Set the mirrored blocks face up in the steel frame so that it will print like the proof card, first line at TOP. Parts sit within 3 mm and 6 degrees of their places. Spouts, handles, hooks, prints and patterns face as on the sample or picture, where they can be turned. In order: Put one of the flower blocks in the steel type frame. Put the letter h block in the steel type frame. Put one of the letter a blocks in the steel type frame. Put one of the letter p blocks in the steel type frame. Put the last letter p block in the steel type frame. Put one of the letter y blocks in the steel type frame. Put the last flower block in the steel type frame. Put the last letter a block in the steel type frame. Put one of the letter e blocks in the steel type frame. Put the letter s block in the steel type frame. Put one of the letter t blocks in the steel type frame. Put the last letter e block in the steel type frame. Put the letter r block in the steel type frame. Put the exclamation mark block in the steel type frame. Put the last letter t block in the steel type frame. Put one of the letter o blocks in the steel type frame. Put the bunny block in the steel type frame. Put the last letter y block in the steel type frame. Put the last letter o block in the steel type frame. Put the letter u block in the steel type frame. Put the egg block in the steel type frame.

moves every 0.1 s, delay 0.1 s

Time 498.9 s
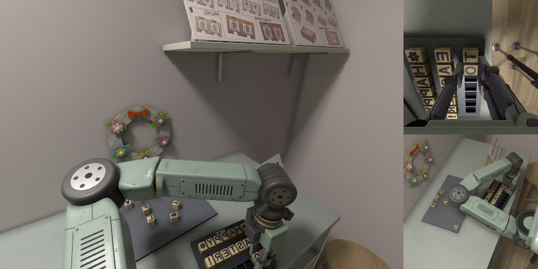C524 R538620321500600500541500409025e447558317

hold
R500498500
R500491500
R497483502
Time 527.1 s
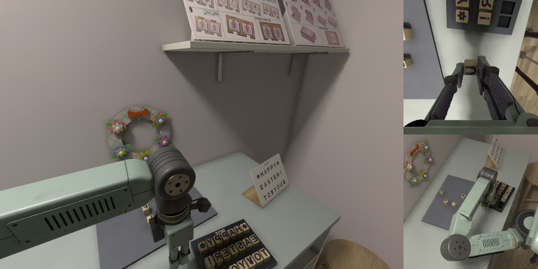C524 R488604313497600505548506413023e410549263

R558509495501505500500e530504566
R553511495501504500500e534505560
R538513497501503499500e528504541
R522513498501502499500
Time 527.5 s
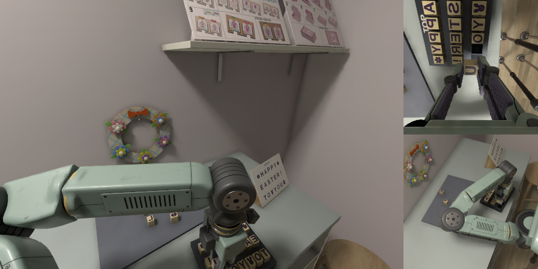C524 R509607310496600506542507410023e423550291

R510508499
hold
hold
hold
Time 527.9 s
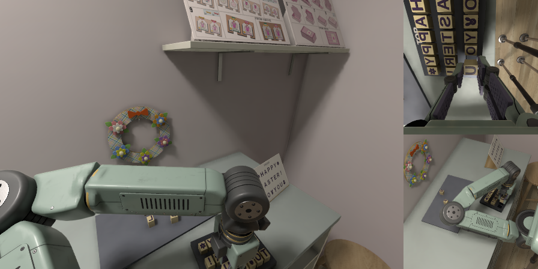C524 R515611310497600507541508409023e427550297

R500506500
R501512500
R501513500
R500511501
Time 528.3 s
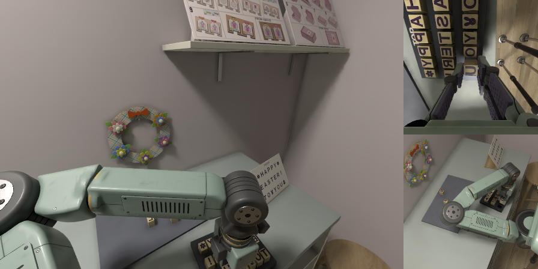C524 R516614310497600507541508409023e427551297

R499510500
R500509500499500500500
R500507501496500499500
R499506502494500497500
